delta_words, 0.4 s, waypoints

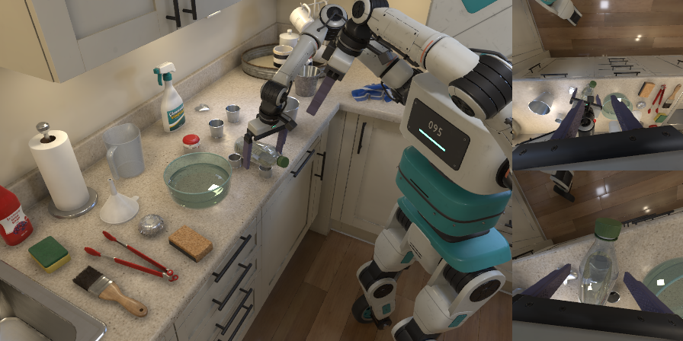R 17 748 1040, -11 98 15, -80 0 -60, 127. L 153 469 892, -34 93 17, -37 4 -93, 64. Camera 807, 0 61 79, 100 1 0

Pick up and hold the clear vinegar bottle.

R left 1 down 9 away 2 tipnear 1 close 22 L right 1
